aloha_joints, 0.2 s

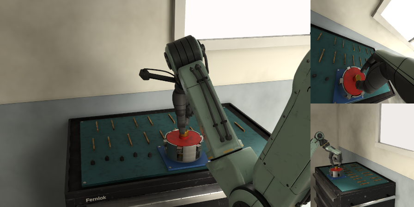R joints -11 10 129 -30 -110 32, 544 3 107, 1 -1 -100, 77 -64 2, 18, tips 20 30 149, 20 82 150, 8 53 90, -13 48 79. Torso joints 747. Base. Camera -142 362 476, 87 -34 -37, -37 -93 0
[-0.190, 0.179, 2.257, -0.530, -1.925, 0.565, 0.15, 0.020, 0.030, 0.149, 0.020, 0.082, 0.150, 0.008, 0.053, 0.090, -0.013, 0.048, 0.079, 0.747, 0.000, 0.000, 0.000]

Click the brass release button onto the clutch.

[-0.190, 0.162, 2.244, -0.525, -1.900, 0.581, 0.16, 0.020, 0.031, 0.149, 0.020, 0.082, 0.150, 0.008, 0.053, 0.090, -0.014, 0.049, 0.079, 0.747, 0.000, 0.000, 0.000]
